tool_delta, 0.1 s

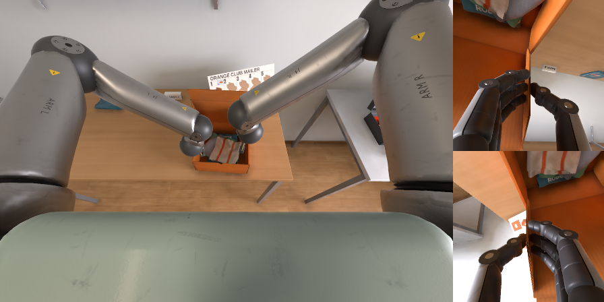R 97 527 421, 13 74 66, -97 -5 25, 0, tips 0 -8 144, 23 8 146, 0 8 146, -23 8 146. L -133 549 437, -10 62 78, -98 7 -18, 0, tips 0 8 143, 23 -7 145, 0 -8 145, -23 -8 146. Base. Head 0 60. Camera 1621, 0 87 49, 100 0 0

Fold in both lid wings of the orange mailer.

R498501502500500500500t500512494i500495498m500496498r500493497 L499500503500500500500t500489495i500503499m500506497r500507497 B498500500
